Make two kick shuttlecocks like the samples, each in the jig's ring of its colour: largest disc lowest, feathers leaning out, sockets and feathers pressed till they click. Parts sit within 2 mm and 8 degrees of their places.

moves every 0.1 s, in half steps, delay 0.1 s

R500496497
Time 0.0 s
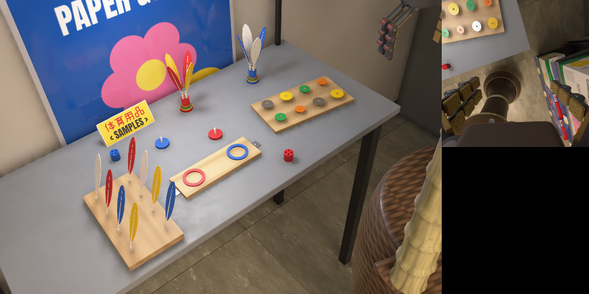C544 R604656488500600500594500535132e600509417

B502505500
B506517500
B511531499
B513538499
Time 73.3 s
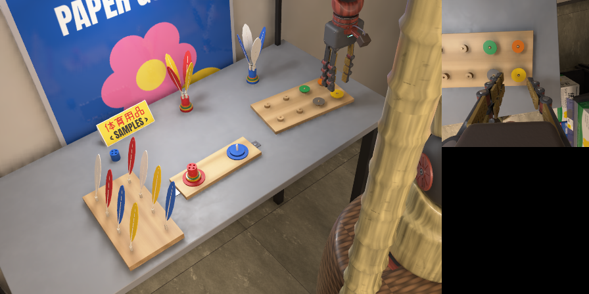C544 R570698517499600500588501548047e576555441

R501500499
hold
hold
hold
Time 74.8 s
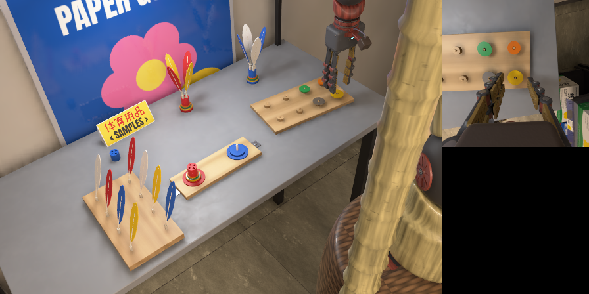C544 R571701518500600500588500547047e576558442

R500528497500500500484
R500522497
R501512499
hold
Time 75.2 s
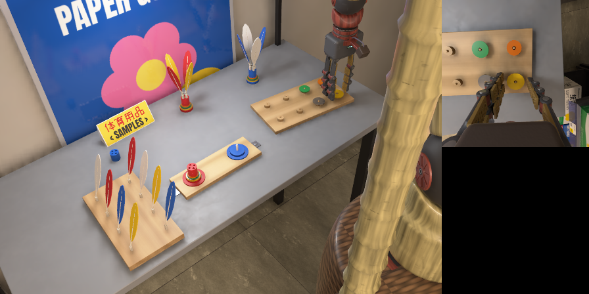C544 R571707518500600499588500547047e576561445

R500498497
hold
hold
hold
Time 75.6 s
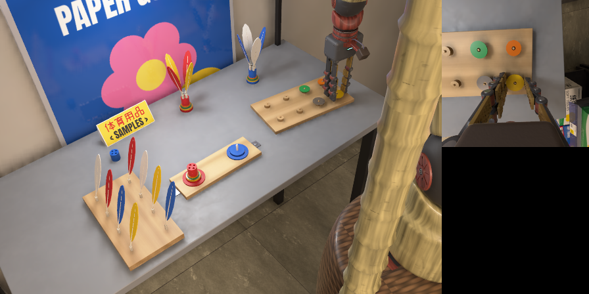C544 R571708518500600500588500547036e576562445

hold
hold
R500486497
R497476494500498500500
R487458484501496501500
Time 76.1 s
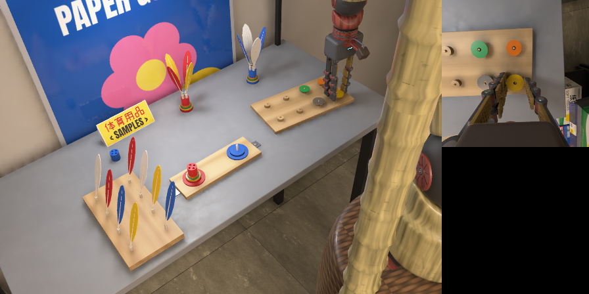C544 R571707518500600500588500547035e576562445

R474448470500492500500
R450446451500490500500
R427452437499488499500
R406466427500490500500
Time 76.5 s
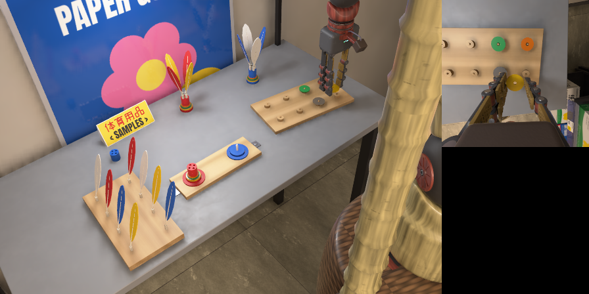C544 R564698512500600501585500552035e573554439

R395474424500492500500
R389482421
R389482421499496501500
R389484421
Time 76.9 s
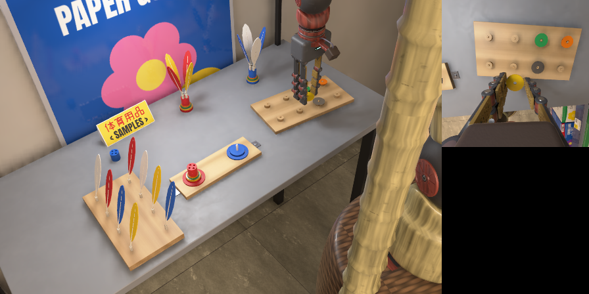C544 R543693497501600501583499556035e564546428

R391484422499496501500
R391484422499496501500
R391486422499496501500
R391486425497496503500
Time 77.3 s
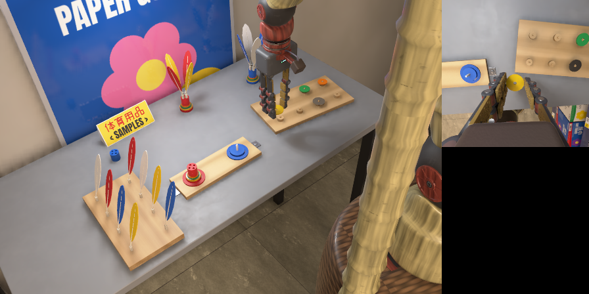C544 R521690481501600501581498558035e553542419

R393488428497496503500
R410494439
R430500451500498503500
R458506471
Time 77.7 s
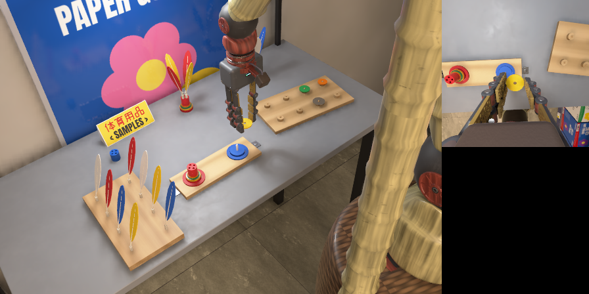C544 R501689468501600501580499560035e544541412

R479506484
R494504494
hold
hold
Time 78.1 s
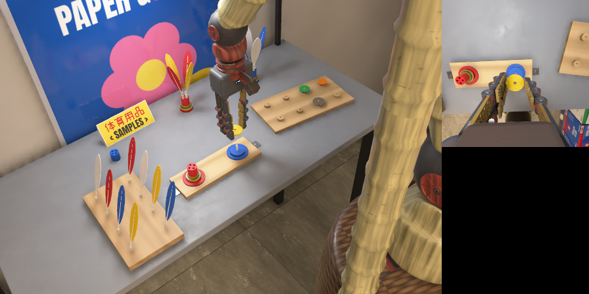C544 R497691465500600501580500561035e541542410

hold
hold
hold
R504496501
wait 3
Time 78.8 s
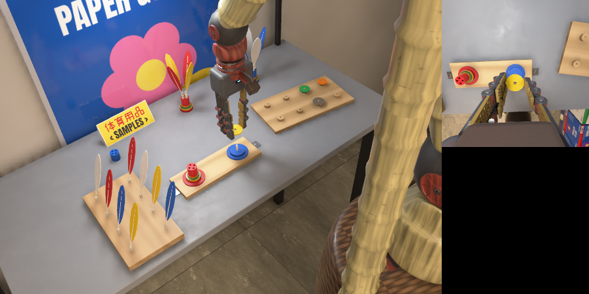C544 R497691465500600501580500561035e541542410

R503504497
R504512496
R504524496
R506532497
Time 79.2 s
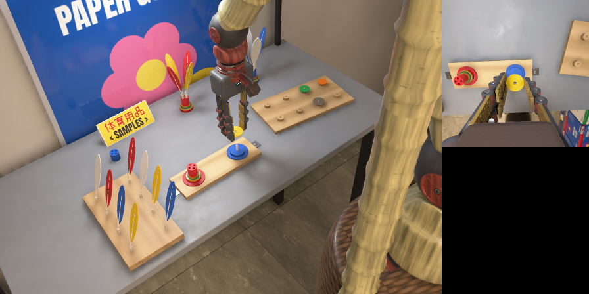C544 R497693465500600501580500560035e540542411

R506538497
R504536499500498500500
R503526497
R503514497500500500500
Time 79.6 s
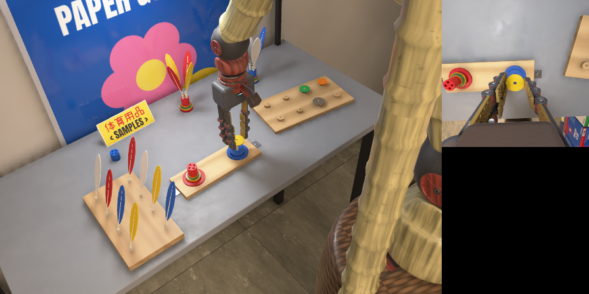C544 R498700465500600500579500561035e538546414

R501504499
hold
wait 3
R504500499
R504502499
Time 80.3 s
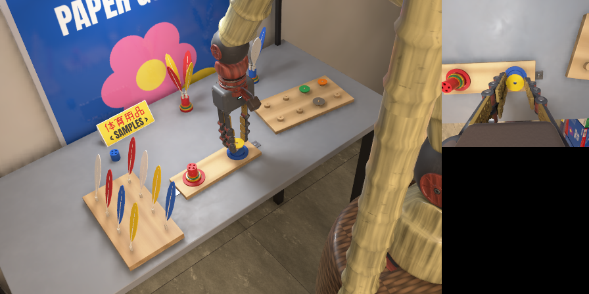C544 R498702465500600500579500561035e537548415

R503506497
R503508497
R503508497
R503508497
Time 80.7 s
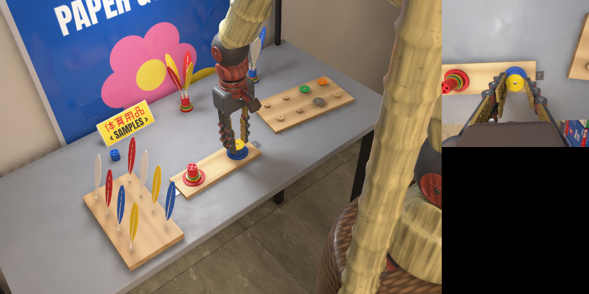C544 R498704465500600500579500561035e537549416

R503508500
R503508500
R503508500
R501504499
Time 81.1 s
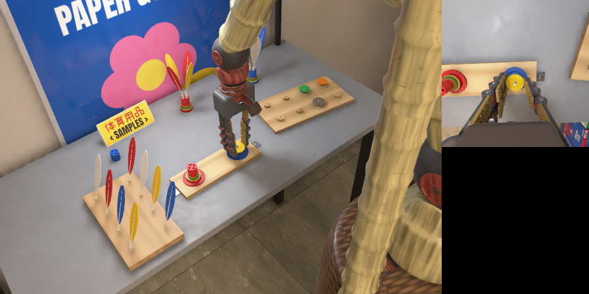C544 R498706465500600500579500561035e536550417

R501500499
hold
hold
R503496500500500500511
hold
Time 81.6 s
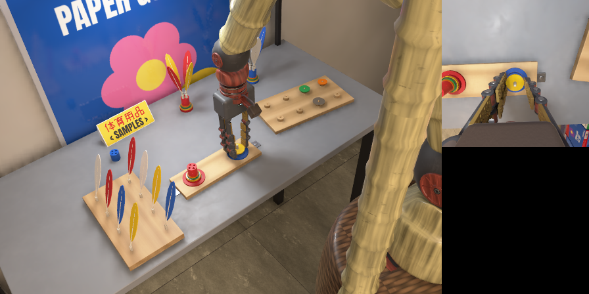C544 R498707465500600500579500561035e535551417

hold
hold
hold
hold
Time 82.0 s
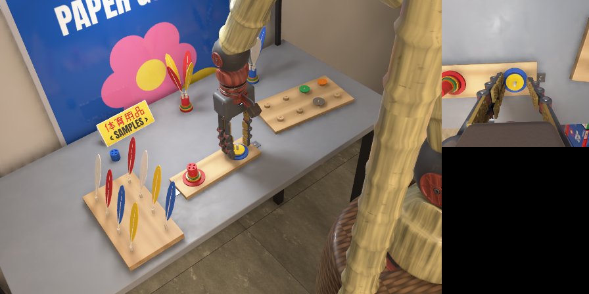C544 R498707465500600500579500561046e535551417

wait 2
R501488499
R503476500500500500497
R508460506500504500500
R518450513500510500500
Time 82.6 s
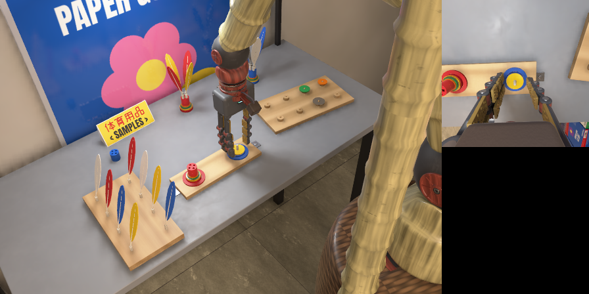C544 R498704465500600500579500561046e536550417

R538452530500514500500
R559462546500514500500
R584476566499512501500
R601488575500508500500
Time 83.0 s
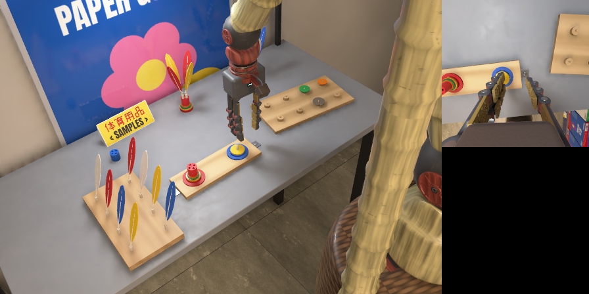C544 R506696472500600500585500553043e542545416

R612498578500506500500
R616500577501504499500
R615500578
R615498581501502499500
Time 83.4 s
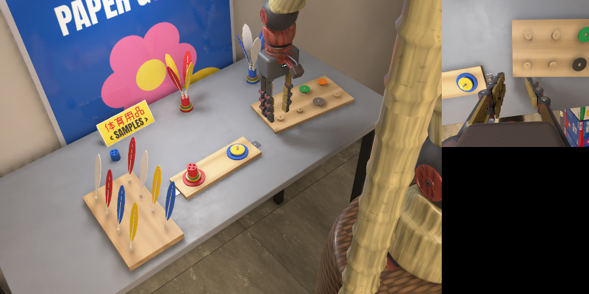C544 R528696488499600500587501550043e553546424

R612500581
R606500581501504499500
R590506569
R570510555
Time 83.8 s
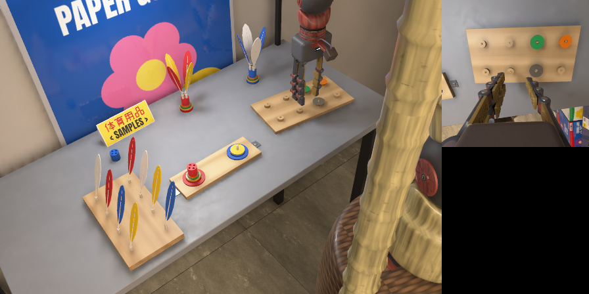C544 R549697504499600499588501548043e564550432

R542510535
R522508517
R506504506
R501500499
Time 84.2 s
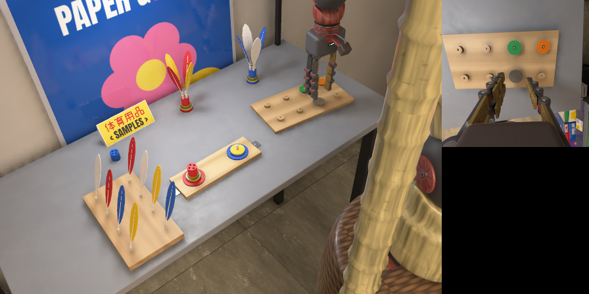C544 R557699511499600499588501548043e569554438

R499496499501502499500
R500496497
hold
hold
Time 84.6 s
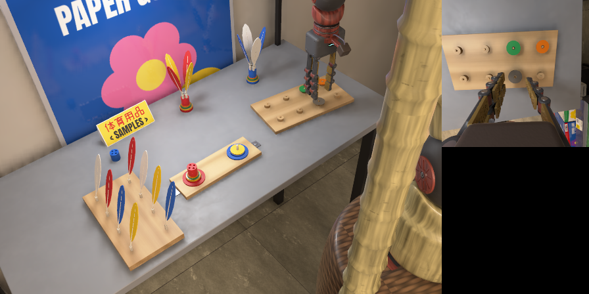C544 R557699511500600500588500547043e569554438

hold
hold
R499496499
hold
hold
R500498497
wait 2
R500500497
R500506497
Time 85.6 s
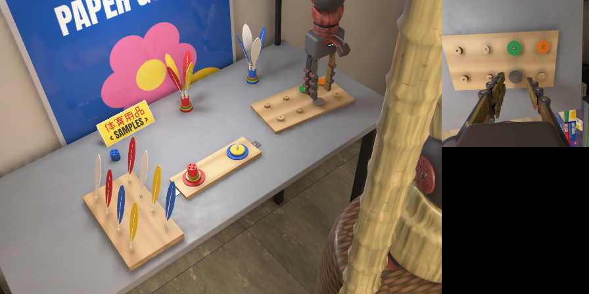C544 R557699511500600500588500547043e568554438

R501518499
R501526499
R501530499
R501528499500500500485
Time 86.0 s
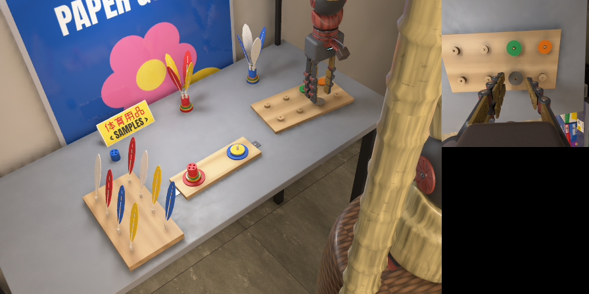C544 R557703511500600500588500547043e568556439

R501520499
R501512499
hold
hold
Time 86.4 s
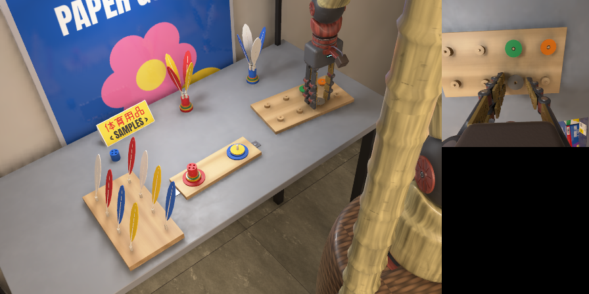C544 R557708511500600500588500547043e568559442

hold
hold
hold
hold
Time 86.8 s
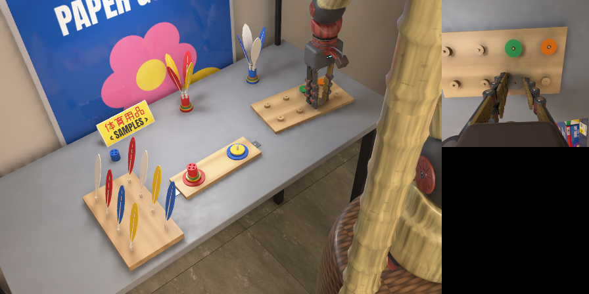C544 R557708511500600500588500547032e568559442

R500488497
R499476496500498500500
R492458489500496500500
R481446477500494500500
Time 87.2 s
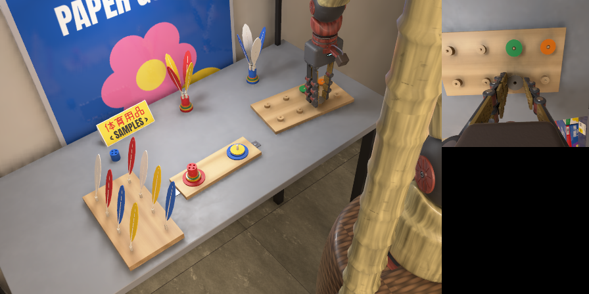C544 R557706510500600500588500548032e568558441

R457442461501492501500
R434450444500492500500
R413464428500492500500
R401476421499490499500
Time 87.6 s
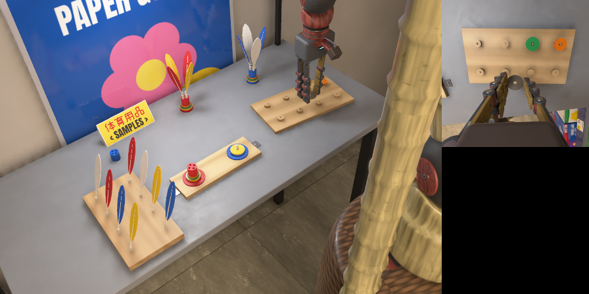C544 R547696502500600501585499552032e565550433

R395484418499490501500
R392486418499490501500
R392486418499492501500
R394484419499492501500
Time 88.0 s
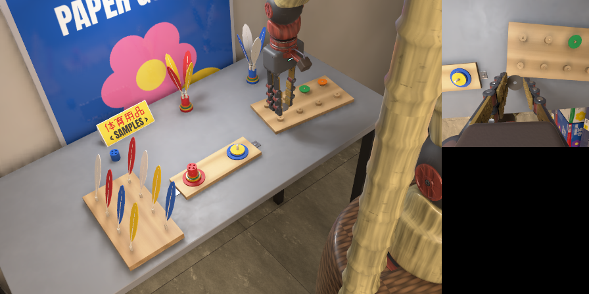C544 R526693486501600501581499558032e555545423

R396484419
R401486424497496503500
R415492435
R433498451
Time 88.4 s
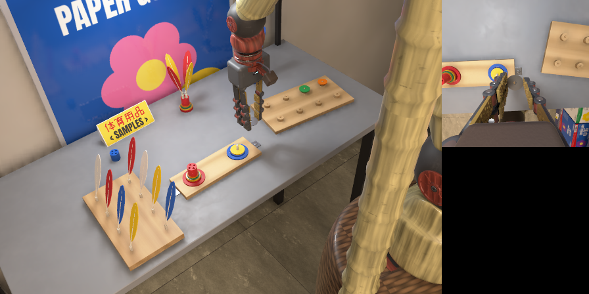C544 R505690471501600501579499561032e545542414

R459504470
R479506484
R494504494
hold
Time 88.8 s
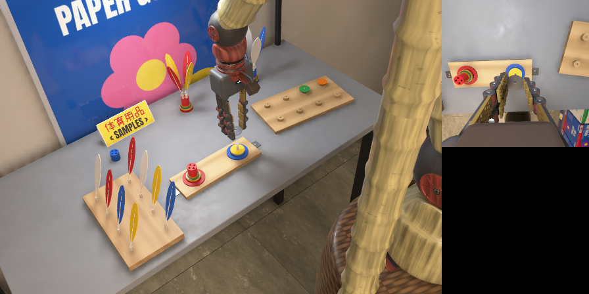C544 R497692465500600500579500561032e540542411

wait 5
R504496499
hold
hold
R503498500
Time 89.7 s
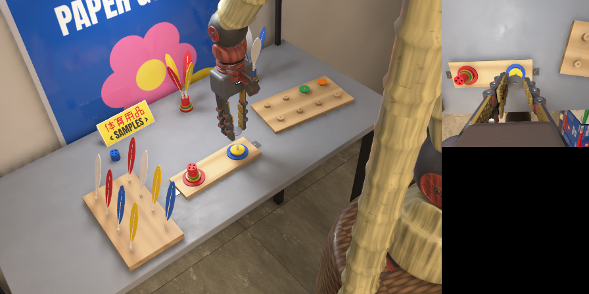C544 R497692465500600500579500561032e540542411

hold
R503500500
R503504497
R504514496
